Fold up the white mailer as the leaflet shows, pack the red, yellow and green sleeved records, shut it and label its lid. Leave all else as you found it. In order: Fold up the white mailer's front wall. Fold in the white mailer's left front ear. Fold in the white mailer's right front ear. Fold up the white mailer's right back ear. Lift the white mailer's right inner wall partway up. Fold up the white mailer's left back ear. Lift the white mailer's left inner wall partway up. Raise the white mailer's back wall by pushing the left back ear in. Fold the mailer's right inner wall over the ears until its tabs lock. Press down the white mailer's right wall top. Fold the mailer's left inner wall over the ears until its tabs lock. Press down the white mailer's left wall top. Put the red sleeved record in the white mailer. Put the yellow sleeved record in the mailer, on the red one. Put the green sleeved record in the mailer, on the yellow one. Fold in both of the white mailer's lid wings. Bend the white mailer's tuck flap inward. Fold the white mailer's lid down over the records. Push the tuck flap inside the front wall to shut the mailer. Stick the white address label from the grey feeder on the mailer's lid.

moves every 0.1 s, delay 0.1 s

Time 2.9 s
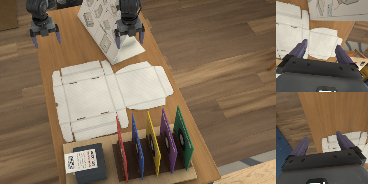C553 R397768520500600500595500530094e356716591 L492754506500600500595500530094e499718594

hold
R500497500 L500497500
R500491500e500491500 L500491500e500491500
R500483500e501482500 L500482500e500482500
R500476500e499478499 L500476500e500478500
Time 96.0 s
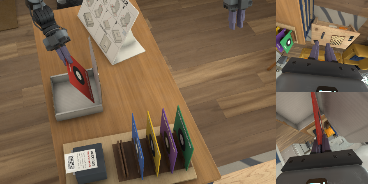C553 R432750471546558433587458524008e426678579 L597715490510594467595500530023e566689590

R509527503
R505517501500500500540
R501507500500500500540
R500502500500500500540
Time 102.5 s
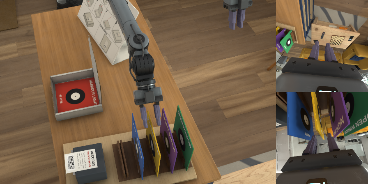C553 R514749397516564425598500521036e472682517 L597715490510594467595500530023e566689590

R500513500
R500504500501500500500
hold
R500500500500500500464
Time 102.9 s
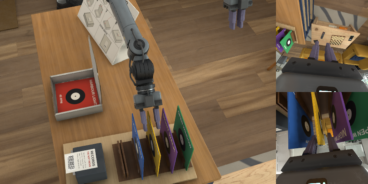C553 R514753398516564425598500521036e473681514 L597715490510594467595500530023e566689590

hold
R500500500
hold
hold
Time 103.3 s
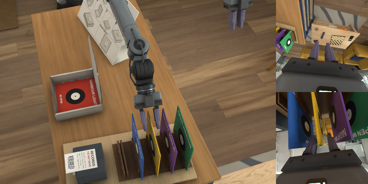C553 R514754398516564425598500521032e473681514 L597715490510594467595500530023e566689590

hold
hold
hold
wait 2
R500479500
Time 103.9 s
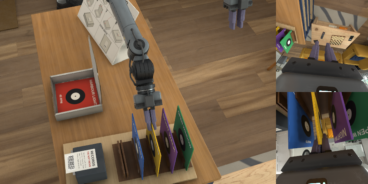C553 R514754398516564425598500521008e473681514 L597715490510594467595500530023e566689590

R500458500
R500450500
R500451499
R500451499
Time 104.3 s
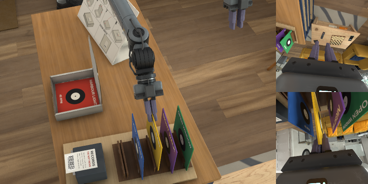C553 R514736398516565425598500521008e471683520 L597715490510594468595500530023e565689590

R499451499
R499451499
R497452498
R490453497
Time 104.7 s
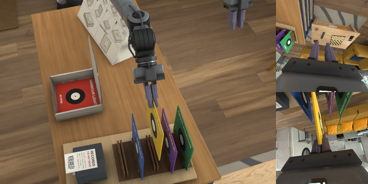C553 R514715398516565425598500521008e470684521 L597715490510594467595500530023e565689590

R481458496
R466475498500500498500
R454493500501499497500
R448501501501498497500
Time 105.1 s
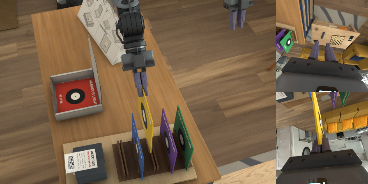C553 R502700396517565426598498521008e467684521 L597715490510594467595500530023e565689590

R448501501500499496500
R448501501500499496500
R448502502501499497500
R447501501501499497500
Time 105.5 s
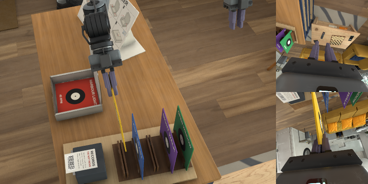C553 R479701397523564427597493523008e469685526 L597715491510594468595500530023e565689590

R448503503501499496500
R450506510501499495500
R454510517501499495500
R460516526502499494500
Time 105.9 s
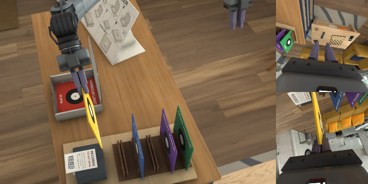C553 R457703400528564428596486525008e473683520 L597715490510594467595500530023e565689590

R467521533502499493500e503495489
R475524539502500493500e498499497
R480525541502500493500e483508512
R481526543502500494500e468516529
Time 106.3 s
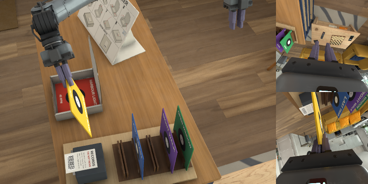C553 R444712415534562429594475524008e474681516 L597715490510594467595500530023e565689590

R482526544502499494500e463518540
R485525545502499494500e464515546
R486524545502500494500e467511550
R487524546501500495500e470507553
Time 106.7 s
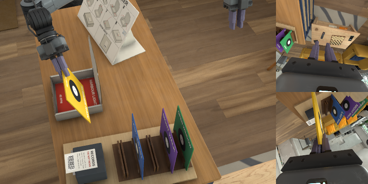C553 R436723435540561432591466524008e460688532 L597715490510594468595500530023e565689590

R489523546500500496500e473502554
R490523546500500497500e475497554
R490523547501500497500e475492553
R490522547501500497500e474488550
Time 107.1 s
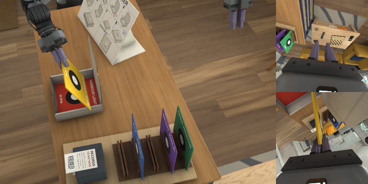C553 R431733455544559432589461523008e448689555 L597715490510594468595500530023e565689590

R491520544501500497500e476486545
R495513527e486491526
Re495497508
R501500499
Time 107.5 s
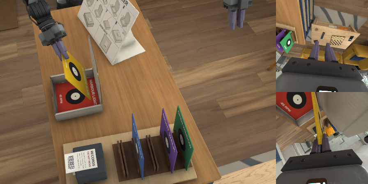C553 R428740470546558433588458523008e439684573 L597715491510594468595500530023e565689590

hold
hold
hold
R506515502
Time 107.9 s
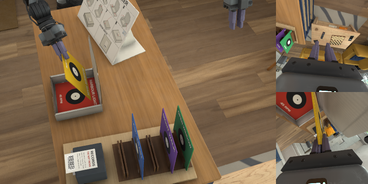C553 R428740470546559433588458523008e439684574 L597715490510594467595500530023e566689590

R511531505
R516536506
R515533505500500500500
R511526503
